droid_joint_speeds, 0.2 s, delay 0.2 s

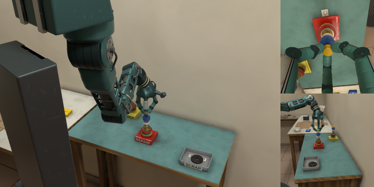R joints -35 23 83 -31 -80 -129, 496 222 162, 0 0 -100, -96 30 0, 15, tips 0 -15 152, 15 9 152, -13 7 153. Torso joints 825. Base. Camera -330 -638 949, 59 64 -50, 73 -68 -2

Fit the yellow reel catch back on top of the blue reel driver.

[0.00, 0.00, -0.09, -0.01, 0.08, 0.05, 1.00, 0.000, 0.000, 0.000, 0.000, 0.000, 0.000, 0.000, 0.000, 0.000, 0.000, 0.000, 0.000, 0.00]
